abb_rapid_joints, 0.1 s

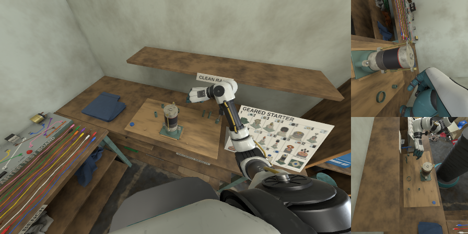R joints 21 30 111 64 -81 -73, 536 -255 250, 59 -1 -81, 12 99 8, 21, tips 15 22 125, 15 72 126, 7 43 74, -10 40 66, -21 39 59. Torso joints 426. Base. Head -15 50. Camera 68 -25 724, 62 -17 -77, -27 -96 0
MoveAbsJ [21.1,30.0,111.2,63.5,-81.5,-72.9], vmax, fine, tool0;
g_MoveTo 21.1;
Set_thumb [14.6,21.9,124.8];
Set_index [15.2,72.4,125.6];
Set_middle [6.6,43.5,74.2];
Set_ring [-9.8,39.9,66.1];
Set_little [-21.2,39.1,59.3];
Set_torso [425.7];
Set_base [0.0,0.0,0.0];
Set_head [-15.5,49.8];

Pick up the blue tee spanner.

MoveAbsJ [17.1,34.1,112.9,59.3,-76.3,-64.0], vmax, fine, tool0;
Set_thumb [14.8,21.8,124.8];
Set_index [15.2,72.5,125.6];
Set_little [-21.2,39.4,60.0];
Set_base [0.0,0.2,0.0];
Set_head [-15.5,49.9];
